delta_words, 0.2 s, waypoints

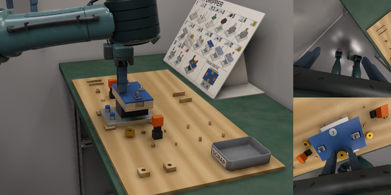R -61 375 940, 0 100 0, 18 0 -98, 30. L -403 229 1250, 0 100 0, 82 0 -57, 110. Base. Camera 484, 1 40 92, 100 -1 0

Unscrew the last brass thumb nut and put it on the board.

R down 1 cw 30 L right 0 B500500500
